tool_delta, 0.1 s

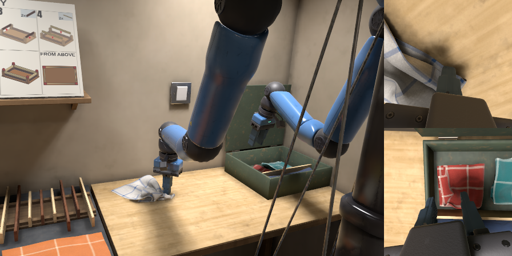R 280 383 1255, -18 96 22, 78 0 62, 40. L -61 534 1078, -1 100 0, 95 1 -31, 0. Base. Camera 549, 1 26 97, 100 -5 0

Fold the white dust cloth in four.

R504485503501501483500 L506529503499501501501 B500500500
